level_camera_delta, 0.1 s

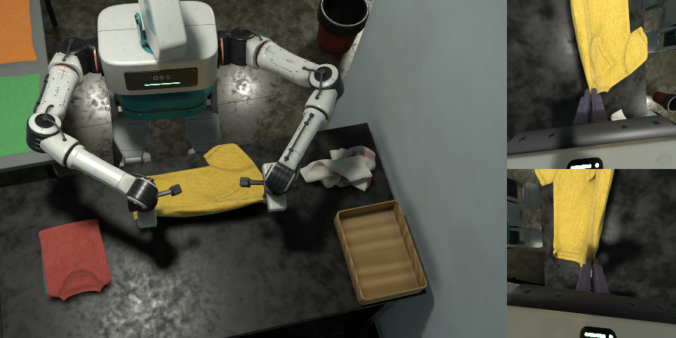R -168 1770 686, -3 98 18, 17 18 -97, 4. L 173 1770 743, -3 98 18, -16 -18 97, 5. Base. Camera 1882, 7 90 43, 100 -7 0

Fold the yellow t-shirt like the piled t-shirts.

R502516480500501500502 L503516478499500500502 B500500500
